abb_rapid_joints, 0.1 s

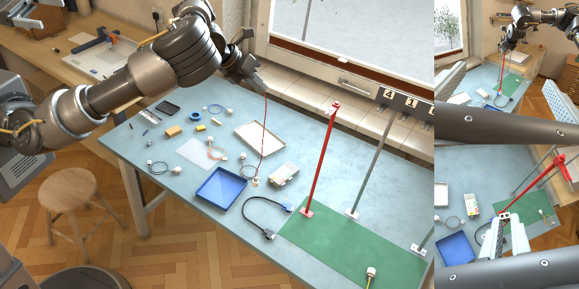R joints 150 55 -147 105 -82 -15 144, 514 -615 531, 36 -58 -73, -40 -80 44, 13. L joints 94 30 -51 142 -46 -22 -57, 371 -40 698, 25 -97 -7, -97 -24 -9, 110. Torso joints 887. Camera -309 -861 1105, 66 31 -68, 42 -91 0
T_ROB_R: MoveAbsJ [149.5,54.9,-147.3,105.4,-82.1,-15.2,144.3], vmax, fine, tool0;
T_ROB_R: g_MoveTo 12.8;
T_ROB_L: MoveAbsJ [93.8,30.1,-50.7,141.9,-46.3,-21.6,-56.8], vmax, fine, tool0;
T_ROB_L: g_MoveTo 110.0;
Set_torso [887.4];

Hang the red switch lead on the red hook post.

T_ROB_R: MoveAbsJ [152.0,62.4,-146.1,99.2,-83.2,-18.6,140.6], vmax, fine, tool0;
T_ROB_R: g_MoveTo 0.0;
T_ROB_L: MoveAbsJ [93.8,30.1,-50.7,141.8,-46.3,-21.6,-56.9], vmax, fine, tool0;
